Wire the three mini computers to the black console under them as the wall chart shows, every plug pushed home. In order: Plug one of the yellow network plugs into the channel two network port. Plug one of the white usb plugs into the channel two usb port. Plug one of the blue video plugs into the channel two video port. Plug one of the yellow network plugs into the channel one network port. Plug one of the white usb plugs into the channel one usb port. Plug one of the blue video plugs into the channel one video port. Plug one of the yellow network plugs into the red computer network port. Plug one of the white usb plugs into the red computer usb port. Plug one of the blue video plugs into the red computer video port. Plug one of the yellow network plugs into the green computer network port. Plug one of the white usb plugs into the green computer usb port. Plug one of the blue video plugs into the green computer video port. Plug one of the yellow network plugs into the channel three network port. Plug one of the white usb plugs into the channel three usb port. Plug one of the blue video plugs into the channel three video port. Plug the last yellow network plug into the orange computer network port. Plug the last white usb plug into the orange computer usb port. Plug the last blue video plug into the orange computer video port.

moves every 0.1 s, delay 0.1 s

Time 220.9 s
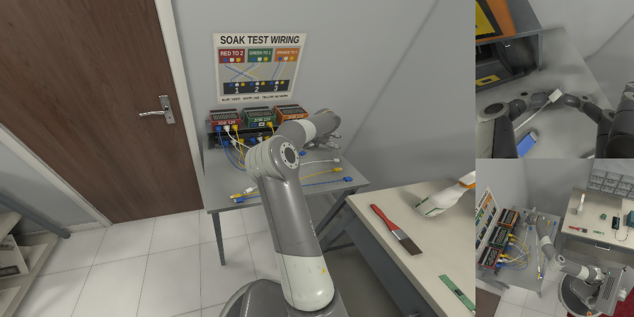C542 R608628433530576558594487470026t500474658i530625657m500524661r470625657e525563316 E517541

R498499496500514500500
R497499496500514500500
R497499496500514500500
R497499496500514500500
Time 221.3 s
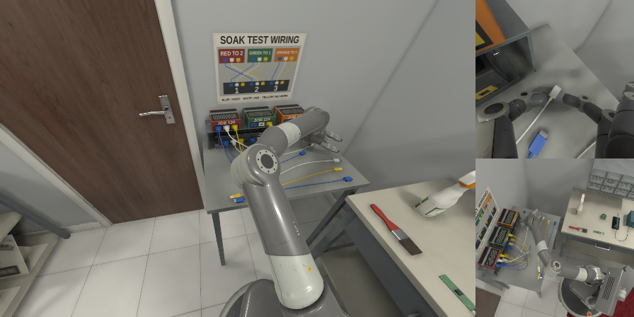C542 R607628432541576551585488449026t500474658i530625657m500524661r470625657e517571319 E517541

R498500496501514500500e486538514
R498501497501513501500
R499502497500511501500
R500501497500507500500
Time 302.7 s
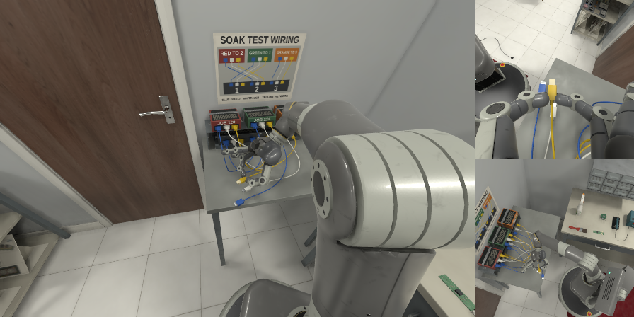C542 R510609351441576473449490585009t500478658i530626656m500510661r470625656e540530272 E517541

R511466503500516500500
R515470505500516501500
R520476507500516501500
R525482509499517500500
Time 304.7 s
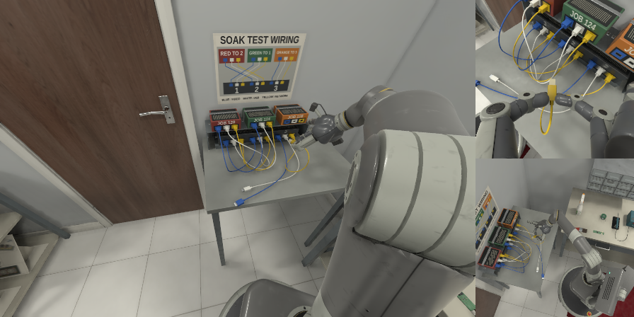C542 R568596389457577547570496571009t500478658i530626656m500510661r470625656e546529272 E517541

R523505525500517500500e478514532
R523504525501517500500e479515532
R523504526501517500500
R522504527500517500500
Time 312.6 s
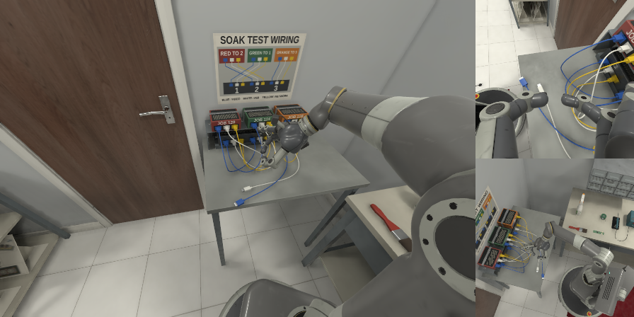C542 R525598364437577512508491599022t500477658i530625657m500521660r470625657e554525254 E517541

R485539492500484501500e461511545
R491541495500485501500e460514550
R496539497500486500500e465516548
R499535497501488500500e471517545
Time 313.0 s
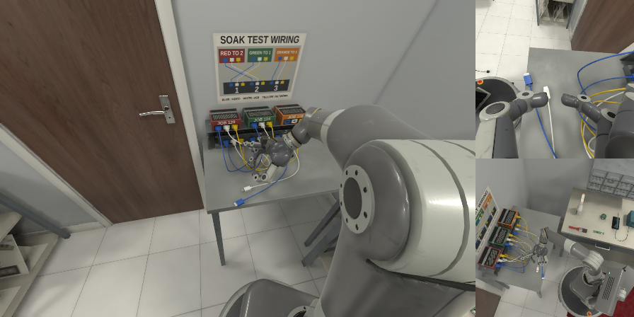C542 R518617361436576495481490598022t500477658i530625657m500521660r470625657e542529270 E517541

R501528498501491500500
R501520499500493500500
R501513499500495500500
R501508499
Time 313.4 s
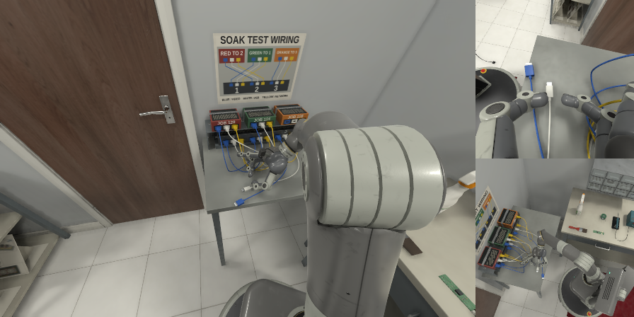C542 R518627360436576488470490595022t500477658i530625657m500521660r470625657e538532278 E517541

R502504498500499500500
hold
hold
hold
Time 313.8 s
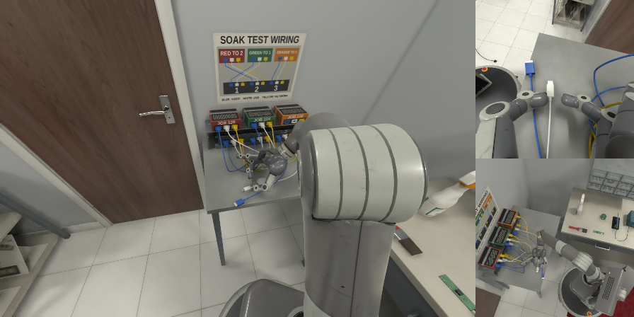C542 R518628360436576487469490595022t500477658i530625657m500521660r470625657e538532280 E517541

hold
R498505497t500498500m500502500
R496509495
R496513495501500500500t500498500
R497515495
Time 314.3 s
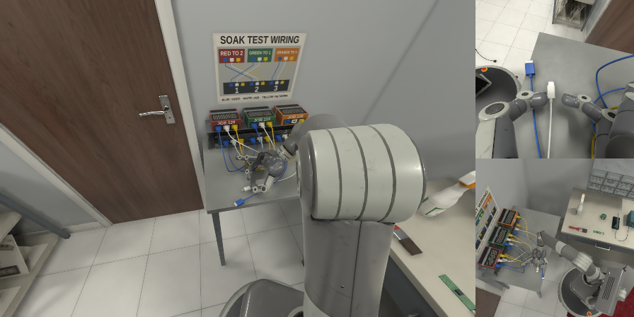C542 R517630359436576487469490595024t500476658i530625657m500523660r470625657e538532280 E517541

R498515496
R500512498
R501508499
R501505499
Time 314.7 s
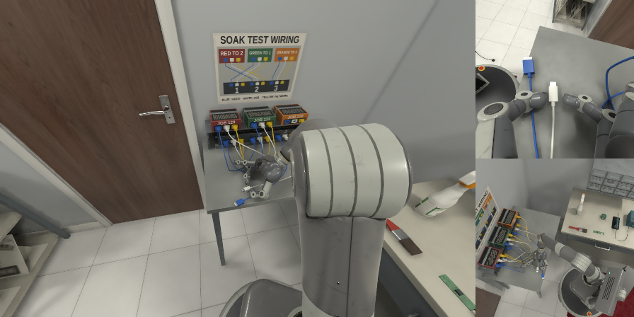C542 R515636358436576488469489594025t500475658i530625657m500523660r470626656e536533281 E517541

R501505499
Rt500499501r500498501
hold
hold
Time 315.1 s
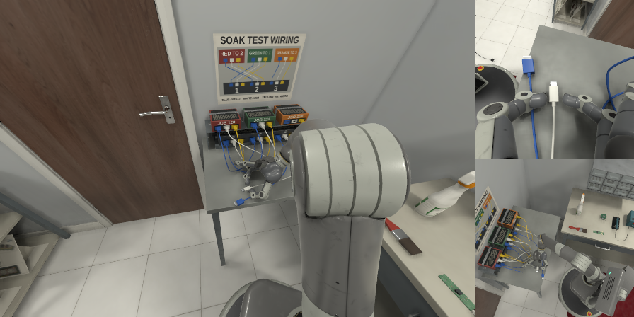C542 R515636359436576488469489594025t500475657i530625657m500523660r470625656e536533281 E517541

R502505499499499500500t500501502m500498500
Rt500504501m500495500
Rt500504501m500495500
R501505499t500504501m500495500
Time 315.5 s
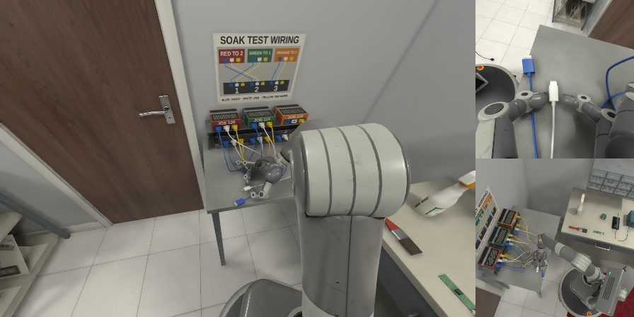C542 R516636359436576488469488594021t500476657i530625657m500520660r470624657e536533282 E517541

Rt500503501m500495500
Rt500503501m500495500
Rt500503501m500495500
Rt500503498i500498501m500492496
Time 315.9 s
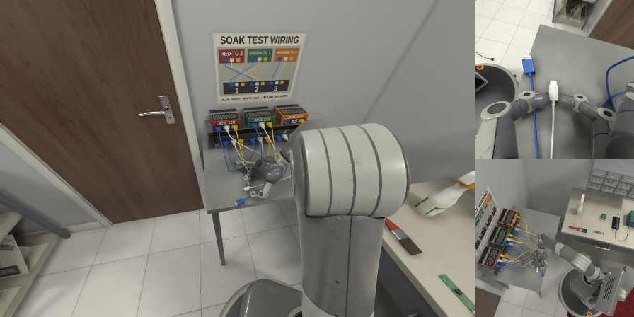C542 R516636359436576488468488594013t500479658i530625657m500516661r470624657e536533282 E517541

Rt500511494i500495504m500481488r500497503
Rt500518490i500493506m500472480r500493506
Rt500518490i500492506m500471480r500489509
Rt500518490i500492506m500472481r500490508
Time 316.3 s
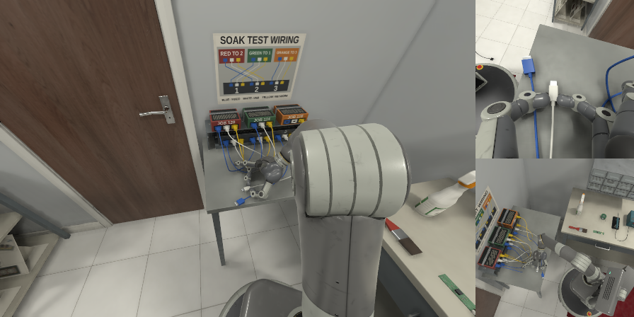C542 R516636359436576488468488594010t500480657i530620661m500513659r470624657e536533282 E517541

Rt500519490i500492506r500492506
Rt500519489i500492505m500471480
Ri500492505
Ri500492505
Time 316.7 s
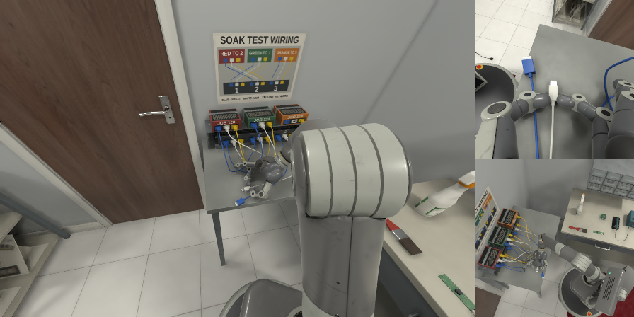C542 R516636359436576489468488594010t500480657i530609669m500513659r470623658e537533281 E517541

Ri500504498r500503498
Ri500517488
hold
Ri500514488
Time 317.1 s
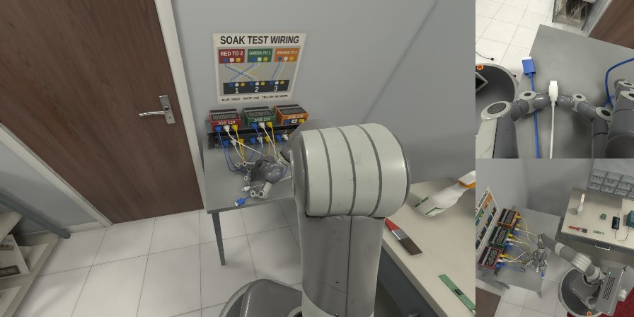C542 R516636359436576488468488594010t500480657i530616664m500513659r470626656e536533282 E517541

Rr500501499
hold
hold
hold
hold
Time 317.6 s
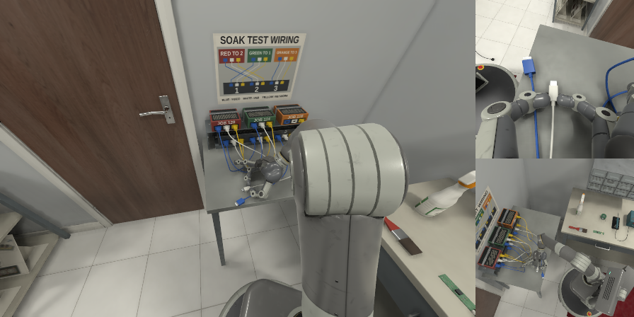C542 R516636359436576488468489594010t500480657i530626655m500513659r470626656e536534282 E517541

hold
R500502498
R500499498
R501490499
R501479499e492503504
R502469498e494501499
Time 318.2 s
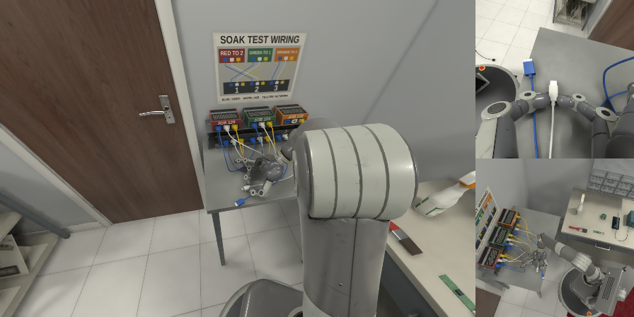C542 R516633358436576487468489594010t500480657i530626655m500513660r470626656e537533280 E517541

R501462499e497499498
R503458500e499499499
R505457501500500500500e498501501
R508458502500501500500
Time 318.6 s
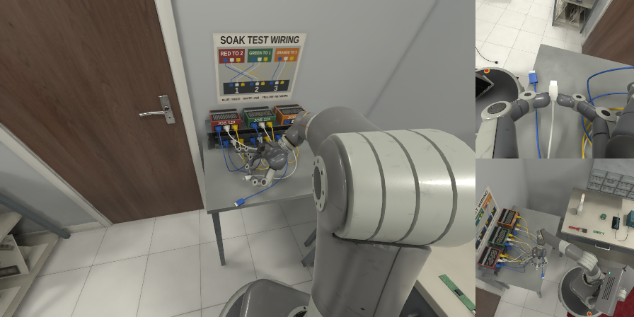C542 R516616359437576488469489594010t500480657i530626655m500513660r470626656e541530273 E517541

R512459504500502500500
R518465506499505500500
R523472508499508500500
R526481510500512501500
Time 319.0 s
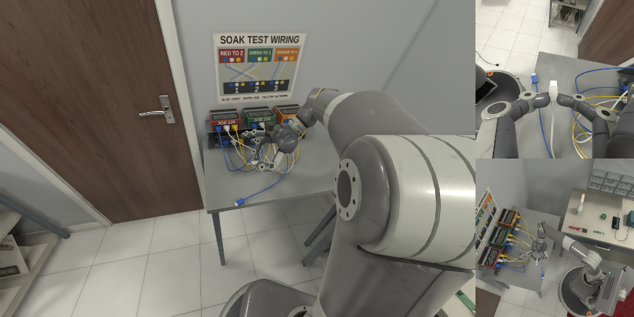C542 R523599362436577491474490596010t500480657i530626655m500513660r470626656e545528269 E517541

R529488511500515501500
R531494512499516500500
R532498513499516500500
R532500514500516500500e489506519
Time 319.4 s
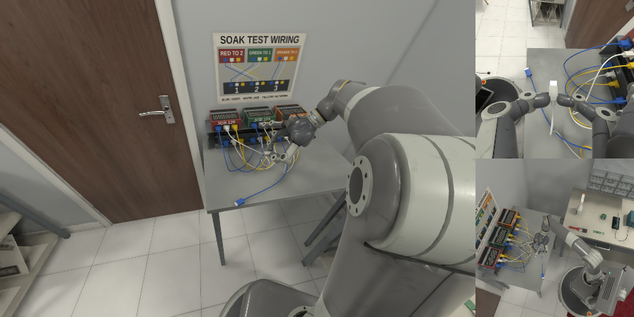C542 R535594368436577505497491600010t500480657i530626655m500513660r470626656e547528268 E517541

R533501514500516500500
R531501514500516500500
R532502515500516500500
R530502516500516499500
